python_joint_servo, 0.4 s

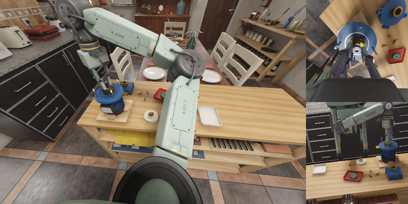R joints 18 110 -66 96 -66 110 -147, 602 260 206, 0 0 -100, 81 -59 0, 22. Torso joints 600. Base. Head 5 47. Camera 236 7 489, 68 6 -73, 9 -100 0
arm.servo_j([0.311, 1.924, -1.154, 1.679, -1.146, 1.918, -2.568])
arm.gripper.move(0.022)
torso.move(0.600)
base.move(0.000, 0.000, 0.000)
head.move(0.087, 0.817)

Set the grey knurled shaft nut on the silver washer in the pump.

arm.servo_j([0.316, 1.910, -1.164, 1.699, -1.156, 1.905, -2.561])
arm.gripper.move(0.000)
